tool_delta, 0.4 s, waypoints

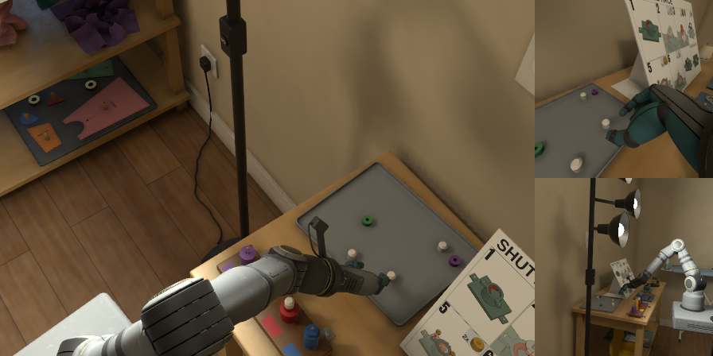R 183 1134 574, 32 74 59, 87 2 -50, 17, tips 13 18 105, 13 60 105, 5 37 62. Base. Camera 1214, 0 83 56, 100 0 0

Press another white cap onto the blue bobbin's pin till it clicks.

R572599601519508477499t500500500i500500500m500500500 B500500500
